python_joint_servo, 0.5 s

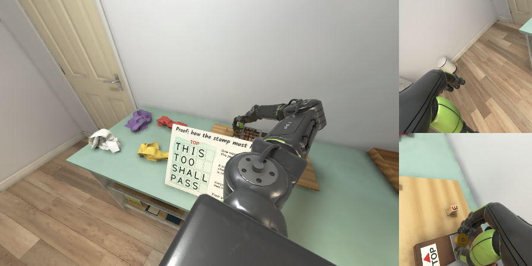R joints 84 108 -121 61 132 -26 -32, 185 -796 55, -1 1 -100, 79 -61 -1, 19, tips 15 28 124, 24 62 126, 6 63 126, -10 40 66, -21 39 59. L joints 90 52 -56 100 69 -97 40, 525 267 374, 0 0 -100, -100 0 0, 96, tips 15 12 123, 21 -106 124, 4 -106 125, -13 -107 122, -28 -104 102. Torso joints 456. Base. Head -60 40. Camera 63 -76 615, 38 -66 -65, -87 -50 0
right.servo_j([1.469, 1.891, -2.106, 1.068, 2.312, -0.452, -0.557])
right.gripper.move(0.019)
right.move_thumb(0.015, 0.028, 0.124)
right.move_index(0.024, 0.062, 0.126)
right.move_middle(0.006, 0.063, 0.126)
right.move_ring(-0.010, 0.040, 0.066)
right.move_little(-0.021, 0.039, 0.059)
left.servo_j([1.572, 0.905, -0.977, 1.746, 1.206, -1.690, 0.703])
left.gripper.move(0.096)
left.move_thumb(0.015, 0.012, 0.123)
left.move_index(0.021, -0.106, 0.124)
left.move_middle(0.004, -0.106, 0.125)
left.move_ring(-0.013, -0.107, 0.122)
left.move_little(-0.028, -0.104, 0.102)
torso.move(0.456)
base.move(0.000, 0.000, 0.000)
head.move(-1.052, 0.701)

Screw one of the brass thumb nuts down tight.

right.servo_j([0.395, 1.848, -1.438, 1.262, 1.722, -0.118, 0.834])
right.gripper.move(0.000)
right.move_thumb(0.016, 0.044, 0.120)
right.move_index(0.023, 0.056, 0.123)
right.move_middle(0.005, 0.055, 0.122)
right.move_ring(-0.010, 0.040, 0.060)
right.move_little(-0.021, 0.039, 0.054)
base.move(0.000, 0.000, -0.001)
head.move(-1.050, 0.700)
